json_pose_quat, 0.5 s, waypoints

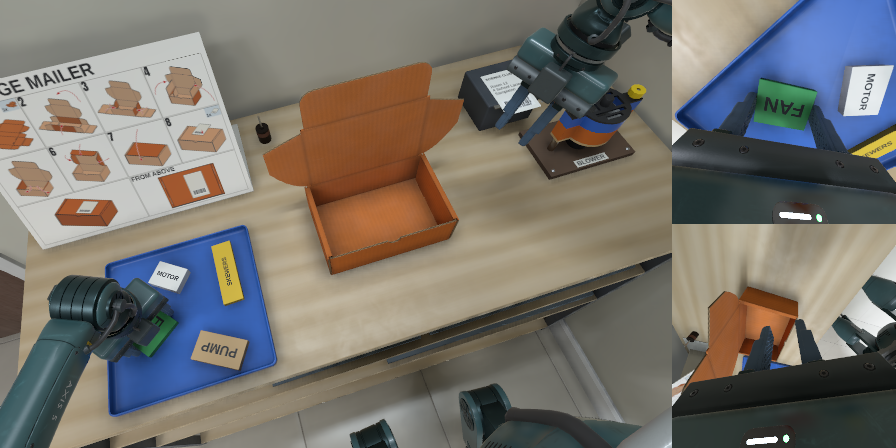R 500 -169 226, 0 26 -97, -86 -49 -13, 30. L 444 460 21, 10 9 -99, 66 -75 0, 68. Base. Camera 196 174 678, 46 -10 -88, -29 -96 -5
{"right": {"position": [0.500, -0.169, 0.226], "rotation": [0.112, -0.861, 0.493, 0.064], "gripper": 0.030}, "left": {"position": [0.444, 0.460, 0.021], "rotation": [0.024, -0.935, -0.349, -0.063], "gripper": 0.068}, "base": [0.000, 0.000, 0.000]}

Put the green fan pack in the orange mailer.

{"left": {"position": [0.459, 0.413, 0.098], "rotation": [0.021, -0.954, -0.294, -0.061], "gripper": 0.066}}
